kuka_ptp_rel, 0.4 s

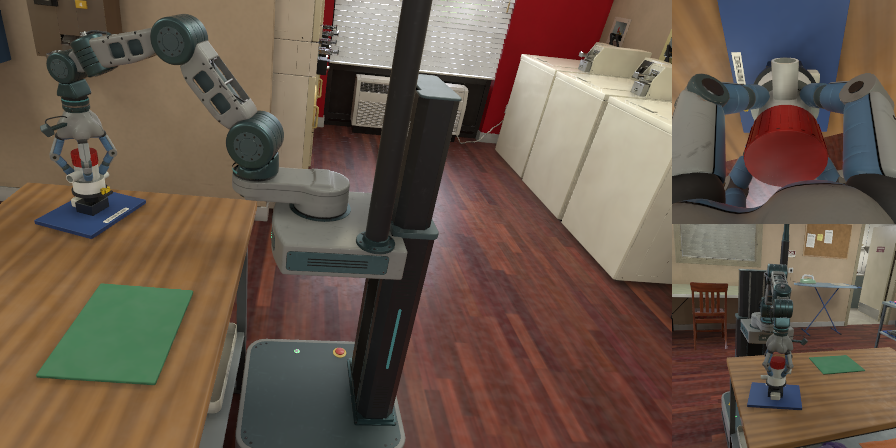R joints 1 12 33 83 1 64 52, 663 -101 131, 0 0 -100, 41 -91 0, 49, tips 0 -33 156, 35 0 157, 0 35 157, -33 0 157. Torso joints 575. Base. Camera 150 1061 671, -11 -87 -49, -99 7 11

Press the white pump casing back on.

PTP_REL {A1 0.00, A2 -0.02, A3 0.17, A4 -0.01, A5 0.01, A6 -0.14, A7 0.01}
GRIP(66.5)
SET_thumb({thumb_x 0.0, thumb_y -27.5, thumb_z 7.4})
SET_index({index_x 34.8, index_y 0.0, index_z 11.4})
SET_middle({middle_x 0.0, middle_y 35.1, middle_z 11.2})
SET_ring({ring_x -36.6, ring_y 0.0, ring_z 11.5})
